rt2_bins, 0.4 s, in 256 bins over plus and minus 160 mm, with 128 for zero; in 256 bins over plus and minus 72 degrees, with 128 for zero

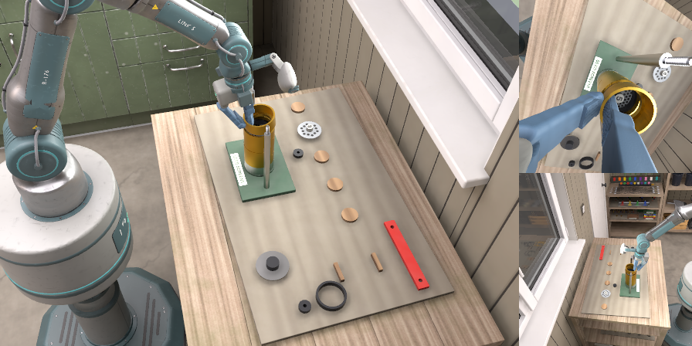R 503 152 206, 12 3 -99, 95 30 13, 6. Base. Camera 492 -837 1182, 3 64 -77, 100 -4 0

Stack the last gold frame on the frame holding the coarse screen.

0 126 127 126 127 133 128 255 128 128 128
